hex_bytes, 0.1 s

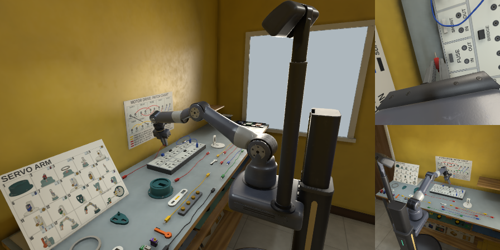R -168 524 1384, 16 93 33, 89 1 -46, 11. Base. Camera 606, -1 27 96, 100 3 0

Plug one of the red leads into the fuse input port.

7DE83E7C87C574E896FFF800800800
